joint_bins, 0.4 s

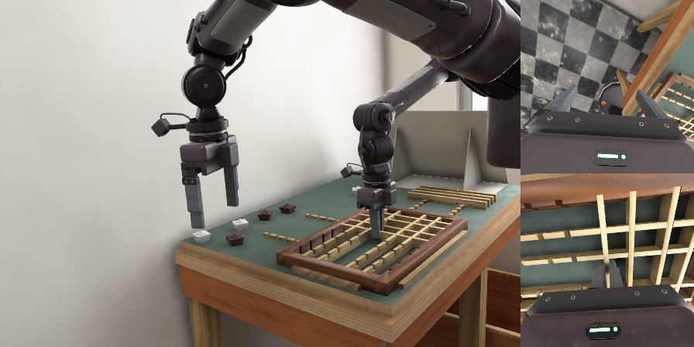R joints 89 28 -114 100 -66 -5 -19, 435 -105 49, 0 0 -100, -1 -100 0, 7. L joints 136 56 -142 99 -75 21 143, 476 374 236, 0 0 -100, 31 -95 0, 110. Torso joints 764. Base. Camera -97 867 462, 67 -71 -22, -74 -67 -8

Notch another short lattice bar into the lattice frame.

130 129 130 131 126 129 130 51 129 129 128 129 128 127 128 255 128 128 128 128
